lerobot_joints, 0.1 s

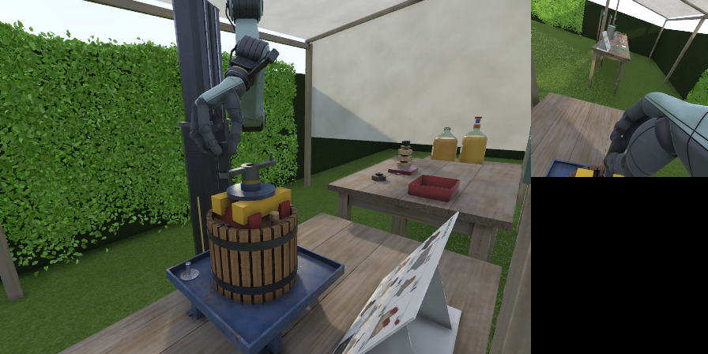R joints 70 6 119 -28 -92 61, 182 -512 441, 19 -24 -95, -70 -71 3, 16, tips 20 38 148, 31 74 150, 8 74 149, -13 52 67. Torso joints 828. Base. Camera 412 -1020 519, -25 93 -26, 97 25 -3
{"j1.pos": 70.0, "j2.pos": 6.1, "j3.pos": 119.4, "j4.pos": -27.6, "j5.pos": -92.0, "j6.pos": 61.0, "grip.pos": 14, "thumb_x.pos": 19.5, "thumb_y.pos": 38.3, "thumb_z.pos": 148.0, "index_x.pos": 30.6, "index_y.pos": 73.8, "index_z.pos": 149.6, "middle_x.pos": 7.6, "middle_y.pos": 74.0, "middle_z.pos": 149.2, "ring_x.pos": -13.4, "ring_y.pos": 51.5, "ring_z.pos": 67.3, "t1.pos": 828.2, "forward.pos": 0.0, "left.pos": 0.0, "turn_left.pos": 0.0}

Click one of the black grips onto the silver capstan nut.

{"j1.pos": 70.0, "j2.pos": 5.3, "j3.pos": 117.8, "j4.pos": -27.6, "j5.pos": -89.8, "j6.pos": 62.2, "grip.pos": 1, "thumb_x.pos": 23.5, "thumb_y.pos": 76.3, "thumb_z.pos": 132.0, "index_x.pos": 27.5, "index_y.pos": 54.0, "index_z.pos": 141.7, "middle_x.pos": 6.6, "middle_y.pos": 54.9, "middle_z.pos": 140.2, "ring_x.pos": -13.4, "ring_y.pos": 50.7, "ring_z.pos": 67.8, "t1.pos": 828.2, "forward.pos": 0.0, "left.pos": 0.0, "turn_left.pos": 0.0}
